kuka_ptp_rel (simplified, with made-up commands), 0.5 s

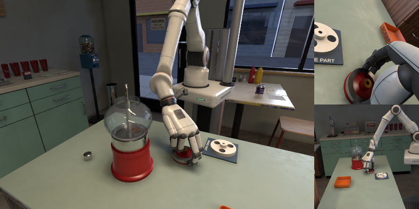R joints -11 32 119 68 38 -138, 535 225 22, 0 2 -100, 34 94 2, 83, tips 21 12 177, 34 117 178, 9 116 178, -14 61 79, -31 60 72. Torso joints 589. Base. Camera 1019 505 450, -70 -61 -38, -65 76 -1

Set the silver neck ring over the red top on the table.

PTP_REL {A1 -0.04, A2 0.03, A3 0.03, A4 0.14, A5 -0.04, A6 -0.11}
GRIP(90.5)
SET_thumb({thumb_x -1.0, thumb_y -33.2, thumb_z 2.7})
SET_index({index_x 1.5, index_y 18.8, index_z 1.0})
SET_middle({middle_x 0.2, middle_y 19.3, middle_z 3.1})
